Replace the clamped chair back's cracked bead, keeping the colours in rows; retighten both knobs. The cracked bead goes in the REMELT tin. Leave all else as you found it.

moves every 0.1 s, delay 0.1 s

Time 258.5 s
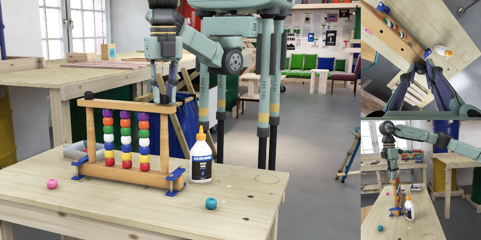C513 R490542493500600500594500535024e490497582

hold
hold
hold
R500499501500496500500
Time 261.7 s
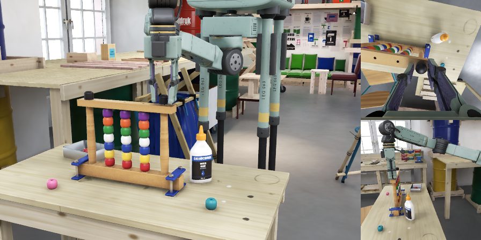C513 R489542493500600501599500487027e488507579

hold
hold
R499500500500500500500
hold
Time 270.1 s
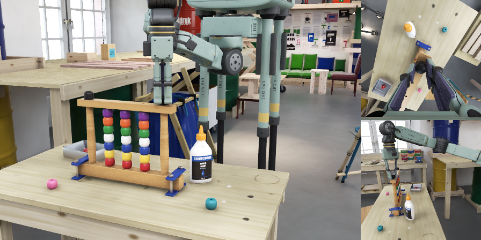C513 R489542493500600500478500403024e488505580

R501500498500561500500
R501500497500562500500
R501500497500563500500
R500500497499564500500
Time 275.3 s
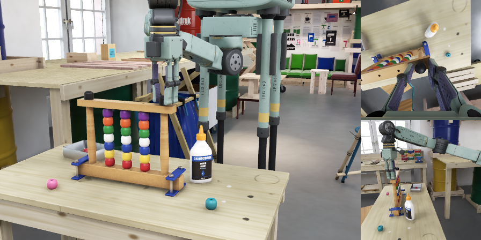C513 R489542493500600500590500457034e488507579

R500500500501462500500
R500500500500484500500
hold
R500500500
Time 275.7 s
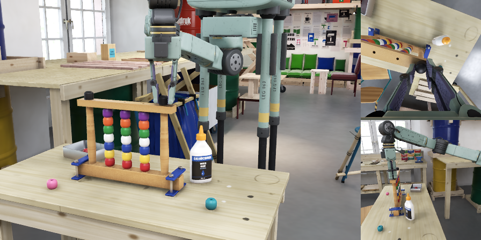C513 R489542493500600500599500490025e488507579

hold
hold
hold
R500500500500504500500
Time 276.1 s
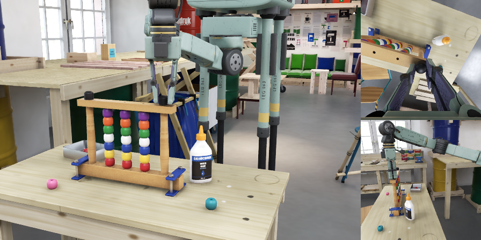C513 R489542493500600500599500489024e488507579

R500500500500525500500
R500500500500548500500
R500500500500560500500
R500500500500562500500
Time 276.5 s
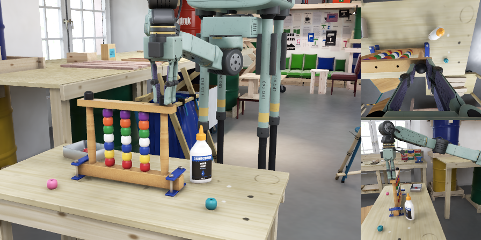C513 R489542493500600501578501438024e488507579

R501500499500562500500
R501500499500561500500
R501500499500562501500
R501500498500562501500
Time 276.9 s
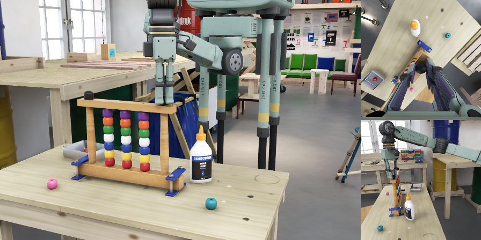C513 R489542493500600501500501400024e488506580

R501500498500561501500
R501500497499562500500
R501500497499562500500
R501500497499563501500
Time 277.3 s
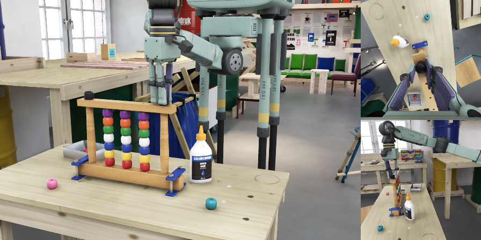C513 R489542494500600502422501437024e488504580

R501500496499562501500
R500500496499562501500
R500500496498564501500
R499500496499563502500
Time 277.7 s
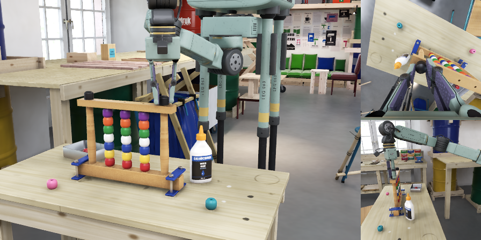C513 R490542494501600502402501520024e489503580

R499500496499563502500e501499500
R499500496499562502500
R499500497499562502500
R498500497499562502500
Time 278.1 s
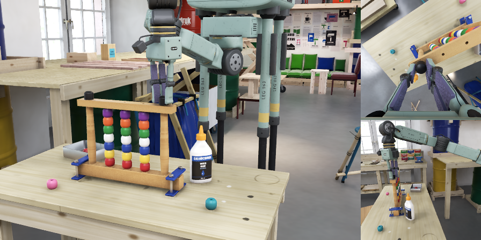C513 R490542493501600501455500589024e489502581

R498500497500563502500
R498500498500562501500
R498500498500563501500
R498500498500561501500
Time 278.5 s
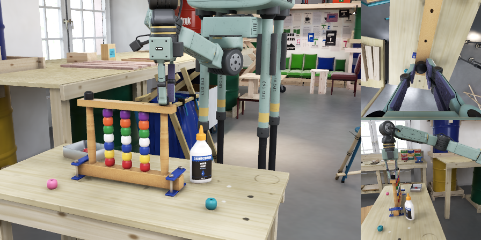C513 R490542493501600500542499591024e489500581

R498500499500563501500
R498500499500558501500
R499500499500537501500
R499500499500515501500
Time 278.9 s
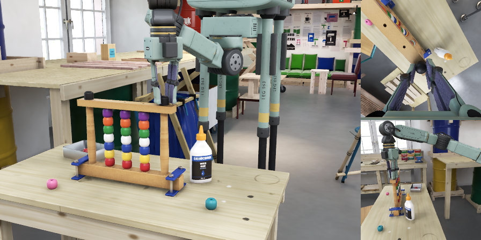C513 R490542493500600500593500537024e490499581

hold
hold
R499500500500499500510
hold
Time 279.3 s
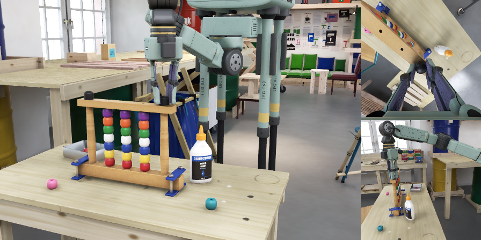C513 R490542493500600501594500535024e490499581

hold
hold
R500500500500496500500
R500500500500475500500
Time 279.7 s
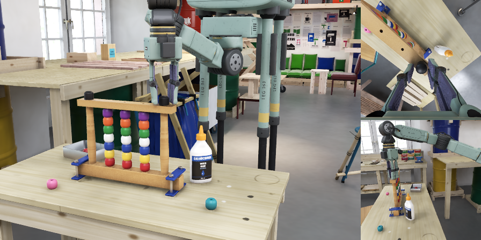C513 R489542493500600501593500537034e490499581

R500500500500453500500
R500500500500440500500
R500500500500438500500
R500501500500437500500
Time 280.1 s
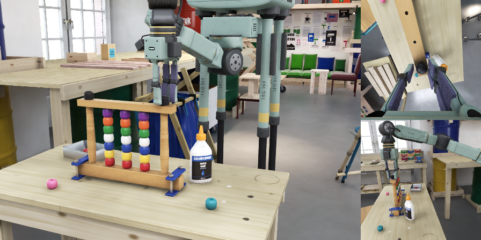C513 R489542493500600501541500591034e489500581

R500501500500439500500
R500500500500438500500
R500499500500438500500
R500500500500438499500
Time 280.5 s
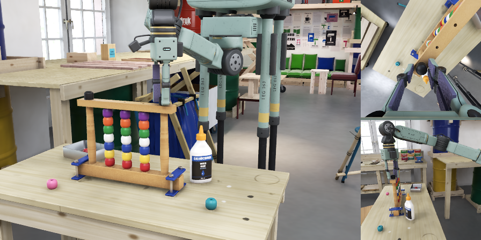C513 R489542493500600500455500589034e489502581

R500501500500438499500
R500500499500438500500
R500500500500439500500
R501500500500437500500
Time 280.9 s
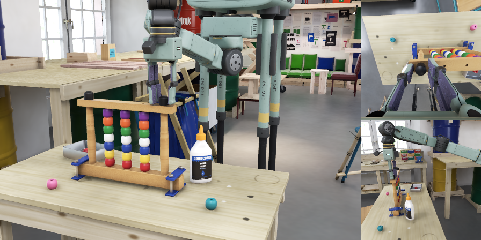C513 R490542493500600500402500521034e489504580

R500500500500437500500
R500500500500438500500
R500500500500439500500
R500500500500438500500
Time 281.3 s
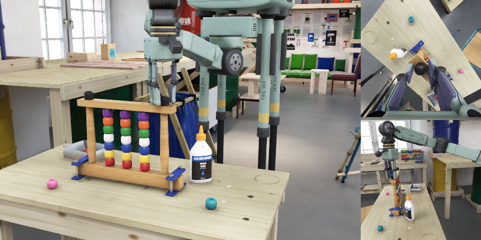C513 R490543493500600500423500436034e488505580

R500500500500439500500
R500500500500438500500
R500500500500437500500
R500500500501438500500
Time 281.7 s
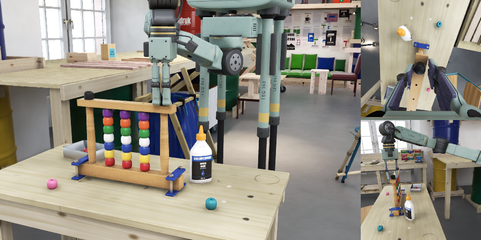C513 R490542493500600500501500400034e488506580

R500500500501438500500
R500500500500437500500
R500500500500437499500
R500500500500437500500
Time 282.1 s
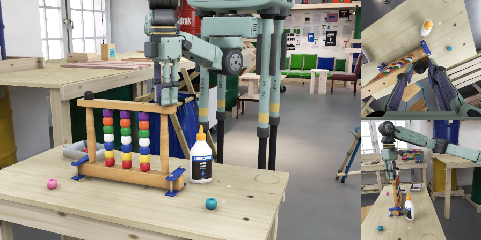C513 R490542493500600500579500439034e488507579

R500500500500443500466
R500500500500463500500
R500500500500485500500
hold
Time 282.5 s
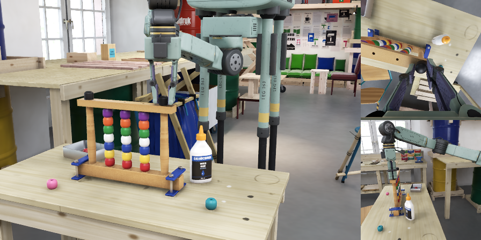C513 R490542493500600500599500489025e488507579

hold
hold
hold
hold
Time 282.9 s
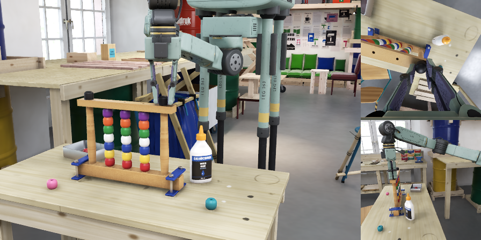C513 R490542493500600500599500489025e488507579

R500500500500504500500
R500500500500525500500
R500500500500547500500
R500500500500559500500
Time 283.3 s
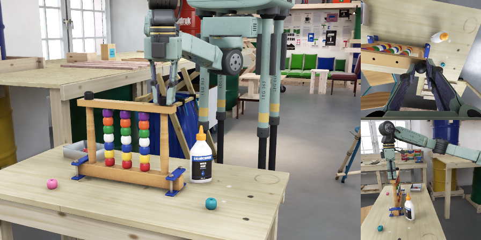C513 R489542493500600500590500456024e488507579

R500500500500561500500
R501500499500563500500
R501500499500561500500
R501500499500561500500
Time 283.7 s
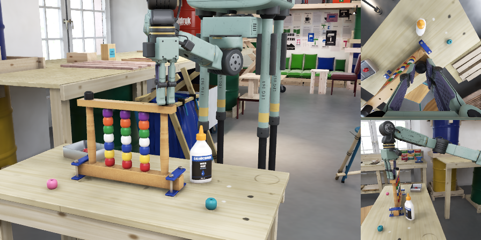C513 R489543493500600500524500403024e487506580

R501500498500563500500
R502500498500562500500
R502500497500562500500
R502500497500562500500
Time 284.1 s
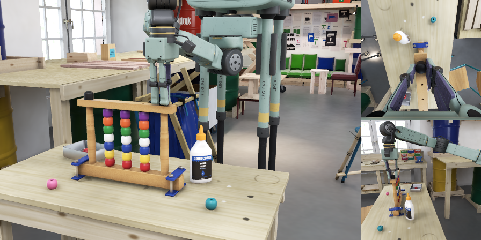C513 R489543494500600500438500422024e487505581

R501500496500562500500
R501500496500563500500
R501500496499563500500
R500500496499562501500e501500499
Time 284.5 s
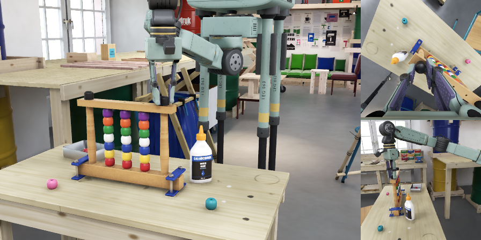C513 R490543494500600502400500500024e488503580

R500500496499561501500
R499500496499563501500
R499500496498563501500
R499500496499563502500
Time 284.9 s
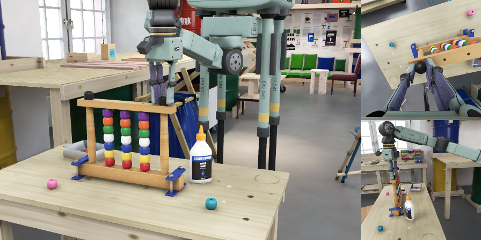C513 R490543493501600502437499578024e489503580

R499500497499562502500
R498500497499564501500
R498500497499563501500
R498500498499562501500
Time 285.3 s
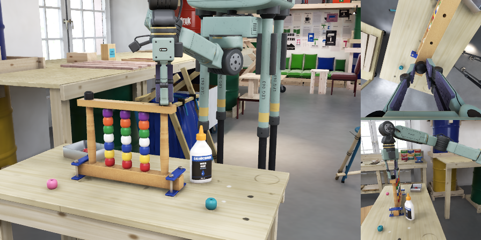C513 R490543493501600501520499598024e489501580

R498500498499563501500
R498500498499563501500
R499500499500558501500
R499500499500537501500
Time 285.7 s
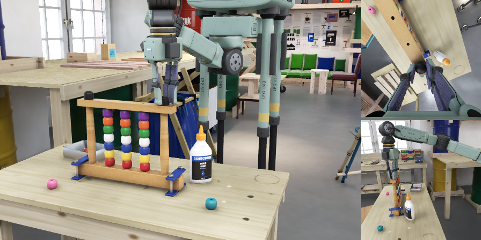C513 R490543493501600501588499547024e490499581

R499500499
hold
hold
R499500499499500501510
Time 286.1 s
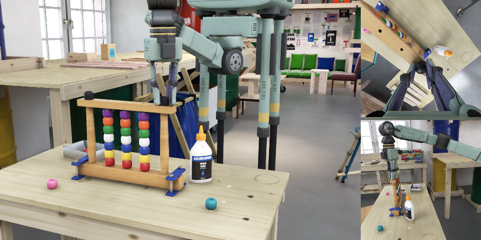C513 R490543493501600501594499535024e490499581

hold
hold
hold
R500500500500488500500
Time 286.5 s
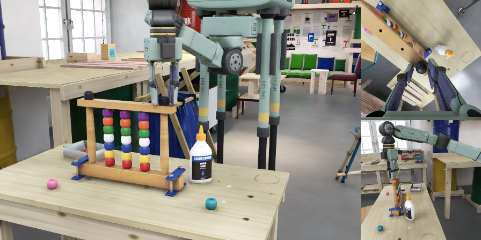C513 R489543493500600500594500535034e490499581

R500500500500468500500
R500500500500452500500
R500500500500446500500
R500500500501445500500
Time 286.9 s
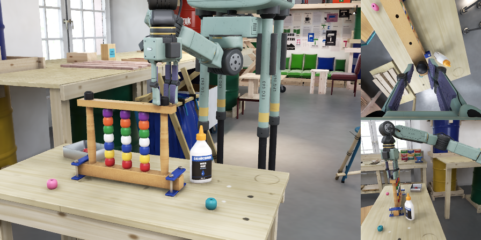C513 R489543493500600500558500581034e489500581

R500500500500447500500
R501500500500446500500
R500500500500446500500
R500500500500446500500
